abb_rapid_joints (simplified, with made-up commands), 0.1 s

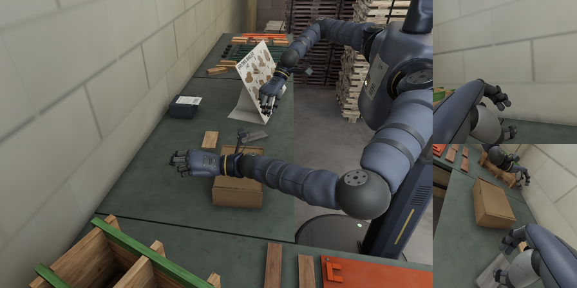R joints 82 63 -97 129 68 -37 14, 431 -118 955, 7 12 -99, 52 84 14, 31, tips 15 24 124, 24 70 125, 6 70 125, -10 40 66, -22 39 60. L joints 63 58 -90 98 149 48 -33, 683 285 978, 78 -30 -55, -62 -48 -62, 31, tips 15 -23 125, 24 -70 125, 7 -70 125, -10 -40 66, -21 -39 60. Torso joints 711. Base. Camera 422 930 1528, 18 -80 -58, -98 -20 -4
T_ROB_R: MoveAbsJ [82.1,63.0,-97.2,128.6,68.1,-36.7,14.1], v10, fine, tool0;
T_ROB_R: g_MoveTo 31.0;
T_ROB_R: Set_thumb [15.1,23.9,124.4];
T_ROB_R: Set_index [23.7,69.9,125.3];
T_ROB_R: Set_middle [6.2,70.0,125.5];
T_ROB_R: Set_ring [-10.0,40.5,66.2];
T_ROB_R: Set_little [-21.5,39.1,59.6];
T_ROB_L: MoveAbsJ [63.1,57.7,-89.6,98.4,148.8,48.0,-32.9], v10, fine, tool0;
T_ROB_L: g_MoveTo 31.4;
T_ROB_L: Set_thumb [15.1,-23.5,124.7];
T_ROB_L: Set_index [23.7,-69.6,125.5];
T_ROB_L: Set_middle [6.6,-70.2,124.9];
T_ROB_L: Set_ring [-9.7,-40.2,65.7];
T_ROB_L: Set_little [-21.4,-39.0,60.0];
Set_torso [710.5];
Set_base [0.0,0.0,0.0];

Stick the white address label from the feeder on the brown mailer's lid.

T_ROB_R: MoveAbsJ [82.1,63.1,-97.3,128.5,68.3,-36.6,13.9], v300, fine, tool0;
T_ROB_R: g_MoveTo 30.9;
T_ROB_R: Set_thumb [15.2,23.8,124.4];
T_ROB_R: Set_index [23.7,69.3,125.6];
T_ROB_R: Set_middle [6.2,69.9,125.6];
T_ROB_R: Set_ring [-10.0,40.1,66.0];
T_ROB_R: Set_little [-20.8,39.1,59.7];
T_ROB_L: MoveAbsJ [63.2,57.5,-89.6,98.4,149.1,48.1,-33.2], v400, fine, tool0;
T_ROB_L: g_MoveTo 31.0;
T_ROB_L: Set_thumb [15.2,-23.5,124.7];
T_ROB_L: Set_index [23.7,-69.2,125.5];
T_ROB_L: Set_middle [6.6,-70.3,124.7];
T_ROB_L: Set_little [-21.1,-39.8,59.6];
Set_base [0.4,0.0,-6.0];
